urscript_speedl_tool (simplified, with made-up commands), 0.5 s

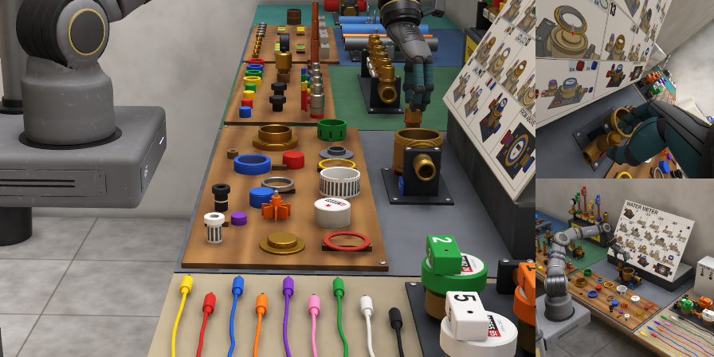R 222 326 1318, -3 100 1, 17 1 -99, 30, tips 13 18 105, 20 60 106, 5 61 106. Base. Camera 1264, 0 32 95, 100 0 0

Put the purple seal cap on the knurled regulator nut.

speedl(in_tool([-0.170, 0.106, 0.021, -0.02, 0.03, 0.13]), a=5)
rq_move(160)
set_thumb([0.000, 0.000, 0.000])
set_index([0.000, 0.000, 0.000])
set_middle([0.000, 0.000, 0.000])
set_base([0.000, 0.000, 0.000])
